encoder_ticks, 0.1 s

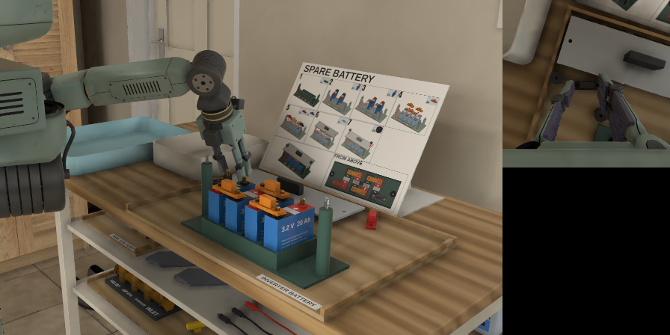R joints -69 96 75 122 100 91 -70, 714 82 70, 40 12 -91, 29 -96 0, 40. Torso joints 604. Base. Camera -85 -820 471, 65 69 -31, 73 -68 2
1259,3139,2903,3440,3189,3081,1255,40,604,0,0,2048

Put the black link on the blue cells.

1258,3131,2917,3446,3202,3074,1250,40,604,0,0,2048
